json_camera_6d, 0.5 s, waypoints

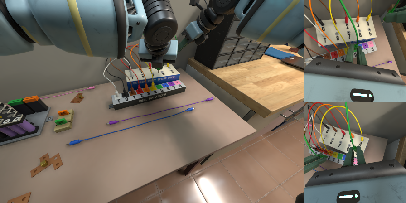R 117 -232 476, -47 27 84, 66 -52 54, 11. L 25 -142 426, 7 11 99, 99 8 -8, 11. Base. Camera 1170, 0 -72 -70
{"right": {"position": [0.117, -0.232, 0.476], "rotation": [-0.581, -0.811, -0.071, 0.662, -0.521, 0.539], "gripper": 0.011}, "left": {"position": [0.025, -0.142, 0.426], "rotation": [0.085, -0.991, 0.102, 0.994, 0.076, -0.083], "gripper": 0.011}, "base": [0.000, 0.000, 0.000]}

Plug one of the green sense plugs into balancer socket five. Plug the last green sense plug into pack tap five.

{"right": {"position": [0.108, -0.198, 0.528], "rotation": [-0.534, -0.831, -0.157, 0.656, -0.524, 0.543], "gripper": 0.000}, "left": {"position": [0.032, -0.103, 0.479], "rotation": [0.087, -0.996, 0.011, 0.993, 0.086, -0.085], "gripper": 0.000}, "base": [0.000, 0.000, 0.000]}
